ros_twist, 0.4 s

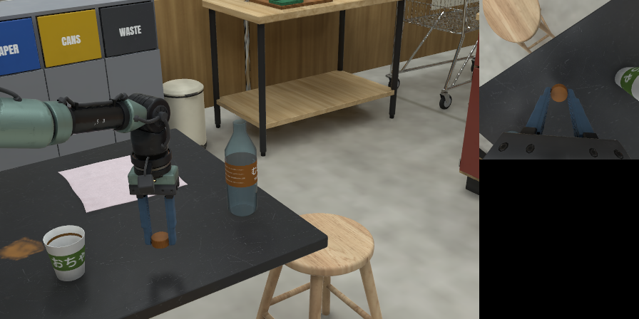R 449 97 58, 0 0 -100, -99 -16 0, 32. Camera 823 -746 640, -23 87 -43, 97 24 -3

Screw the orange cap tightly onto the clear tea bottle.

twist: {linear: {x: 0.038, y: 0.091, z: 0.247}, angular: {x: 0.00, y: 0.01, z: 1.17}}
gripper: {position: 0.000}
